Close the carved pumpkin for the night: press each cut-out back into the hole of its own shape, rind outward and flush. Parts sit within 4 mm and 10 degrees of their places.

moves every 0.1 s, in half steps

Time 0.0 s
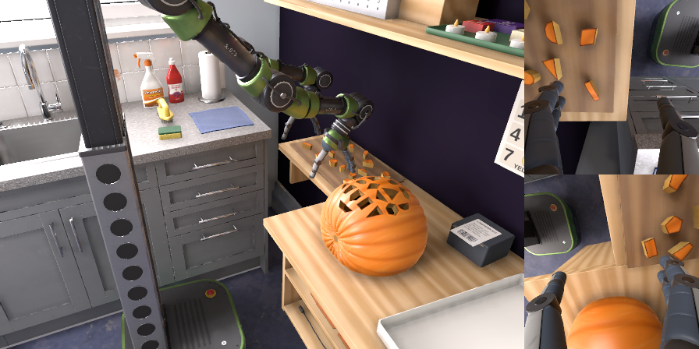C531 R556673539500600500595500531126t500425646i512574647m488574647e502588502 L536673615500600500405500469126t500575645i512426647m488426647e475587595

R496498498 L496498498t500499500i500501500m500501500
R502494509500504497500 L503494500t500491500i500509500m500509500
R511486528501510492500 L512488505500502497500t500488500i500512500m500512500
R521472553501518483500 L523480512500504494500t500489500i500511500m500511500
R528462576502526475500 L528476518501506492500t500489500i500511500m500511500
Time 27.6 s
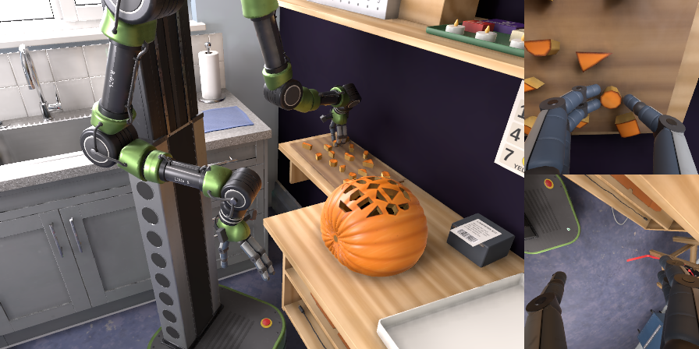C531 R485680432525595481578469446126t500425646i512574647m488574647e405605461 L576689629500600499473501596030t500525645i512477647m488478647e514611562

Lt500496500i500505500m500506500
Lt500496500i500505500m500506500
Lt500496500i500505500m500506500
L496498498t500501500i500505500m500501499
Lt500498499i500501499m500503498
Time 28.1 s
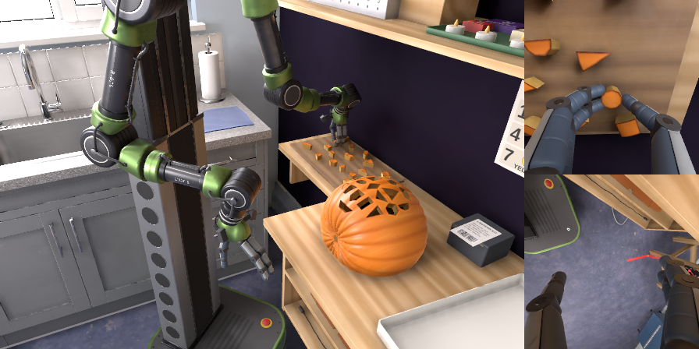C531 R485680431525595481578469446126t500425646i512574647m488574647e405605461 L576689628500600499473501596021t500522646i512483647m488483647e513611562

L496498498t500494498i500503499m500505498
Lt500491497i500504498m500506498
Lt500493498i500503499m500505499
Li500504498
Lm500506498
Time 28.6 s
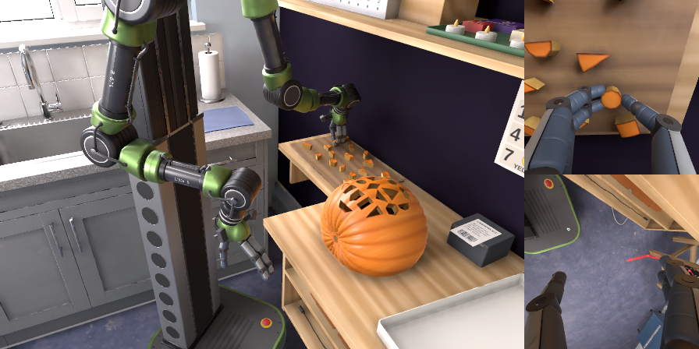C531 R485680432525595481578469446126t500425646i512574647m488574647e405605461 L575689628500600499473501596020t500520645i512483646m488484647e513611562

L499494498
L499490498
L499480498
L497464500
L497456500
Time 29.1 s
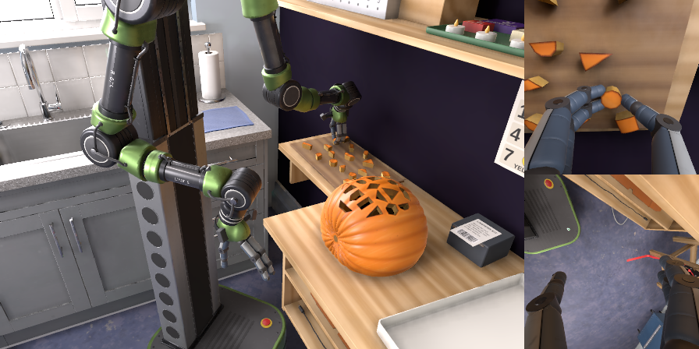C531 R485680432525595481578469446126t500425646i512574647m488574647e405605461 L575686628500600499473501596020t500520645i512483646m488484647e513611561

L497456500
L499468498
L499482498
Lt500493498i500505499
hold
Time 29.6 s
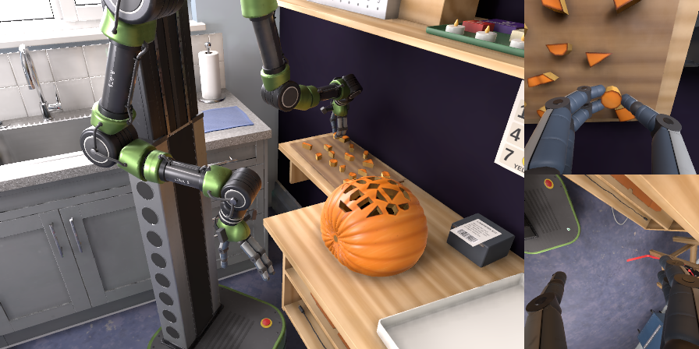C531 R485680431525595481578469446126t500425646i512574647m488574647e405605461 L575680628500600499473501596020t500520645i512483646m488484647e512611561

hold
L499492480500504500500m500507498
L498484457500506497500
L496472424499510496500
L492464401498514494500t500492498i500506498
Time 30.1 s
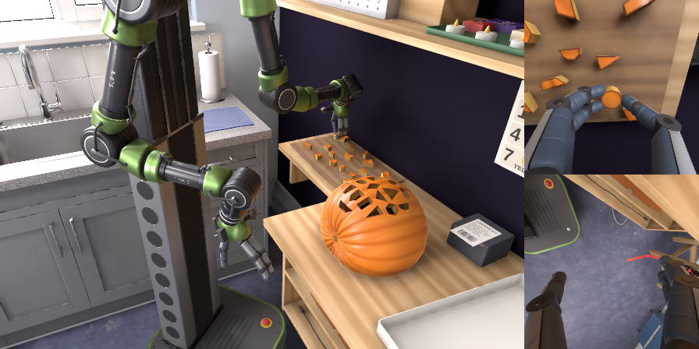C531 R485680432525595481578469446126t500425646i512574647m488574647e405605461 L575678622501600499476501597020t500520645i512483646m488484647e508612557

L489458376498518491500
L485456358497522490500
L481456348495524488500
L479458345494526487500
L480458344491526487500
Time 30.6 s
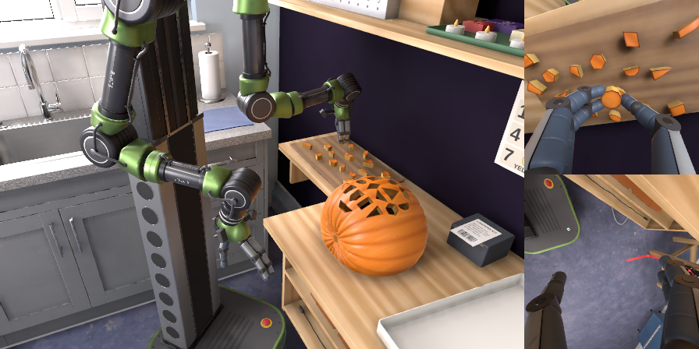C531 R485680431525595481578469446126t500425646i512574647m488574647e405605461 L573668592508600497492504600020t500520645i512483646m488484647e489614545

L482458342491526487500
L483456344491526487500
L484456345490528488500
L483454347487528488500
L480452347486530486500
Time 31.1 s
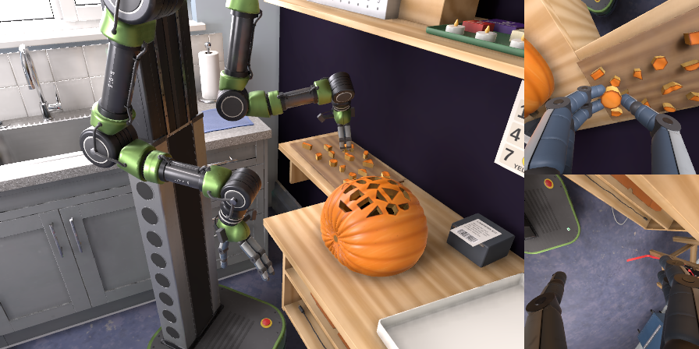C531 R485680431525595481578469446126t500425646i512574647m488574647e405605461 L569658557517598489513509599020t500520645i512483646m488484647e472612546

L475450348484530485500
L474450349483530483500
L472450350479532481500
L472452350478532480500
L473452357478532480500
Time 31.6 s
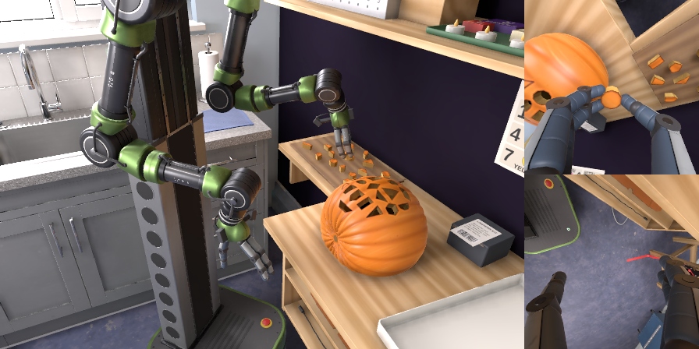C531 R485680431525595481578469446126t500425646i512574647m488574647e405605461 L564647523525593473537517591020t500520645i512483646m488484647e467610558

L475456366478528480500
L478460382479526481500
L480470399481522484500
L490490427
L501510452493508495500
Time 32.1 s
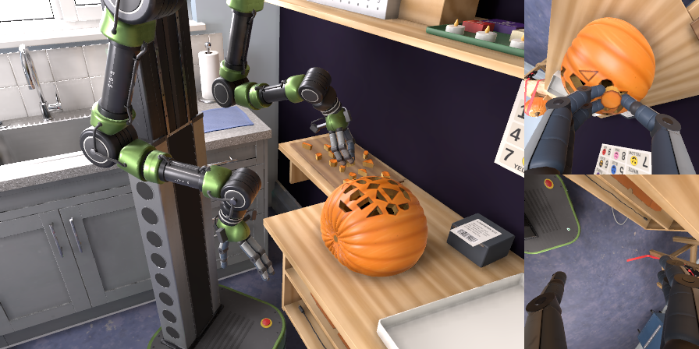C531 R485680431525595481578469446126t500425646i512574647m488574647e405605461 L559640499531585456555522581020t500520645i512483646m488484647e472610566

L506518474
L505514488
hold
hold
hold
hold
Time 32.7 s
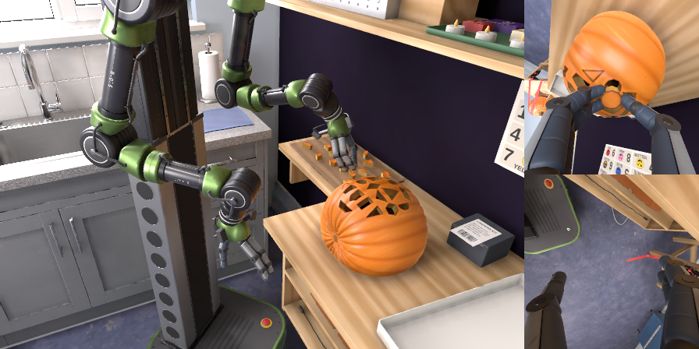C531 R485680431525595481578469446126t500425646i512574647m488574647e405605461 L560642495531584455556522580020t500520645i512483646m488484647e473610565

hold
L500502500
hold
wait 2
L503508500
L506516498
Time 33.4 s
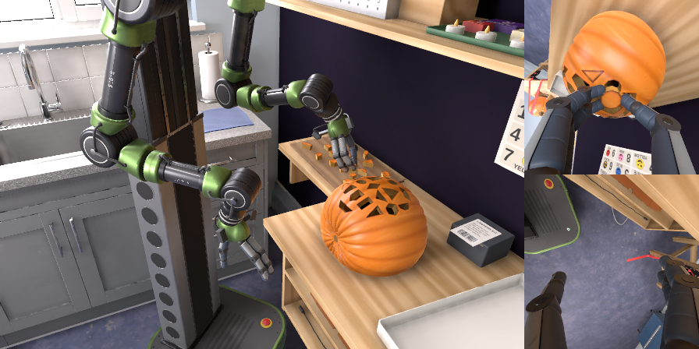C531 R485680431525595481578469446126t500425646i512574647m488574647e405605461 L561643495531584455556522579020t500520645i512483646m488484647e473610565

L506518495
L505516493
L503510495
hold
hold
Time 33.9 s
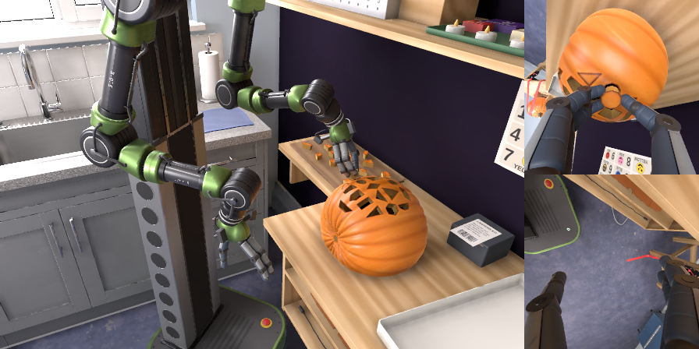C531 R485680431525595481578469446126t500425646i512574647m488574647e405605461 L562646494531584455556522579020t500520645i512483646m488484647e474611564

hold
L502500499497500500500
L503504497
L505510493
L505514490500500500500
L504512492
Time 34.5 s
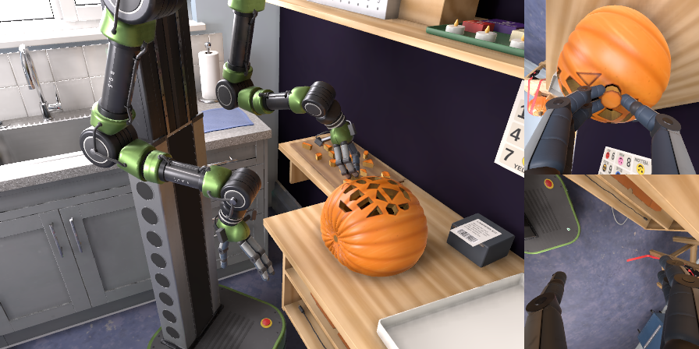C531 R485680431525595481578469446126t500425646i512574647m488574647e405605461 L563647493531583454556523579020t500520645i512483646m488484647e474611564

L503510495
L502504499
hold
hold
hold
Lt500496499i500503499m500504499
